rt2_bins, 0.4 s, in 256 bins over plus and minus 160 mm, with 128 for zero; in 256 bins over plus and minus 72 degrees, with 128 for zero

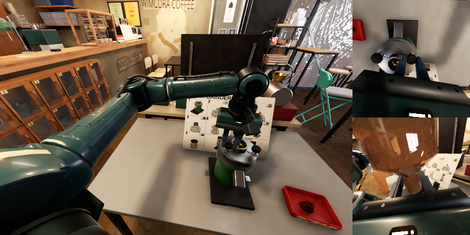R 478 -301 312, 17 98 1, 98 -17 0, 42. L 447 29 220, 0 0 -100, -14 99 0, 24. Base. Head 29 35. Camera 107 42 529, 72 39 -57, 48 -88 0

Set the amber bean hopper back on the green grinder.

0 128 128 128 128 128 128 181 128 128 128 128 127 46 220 128 128 128 128 128
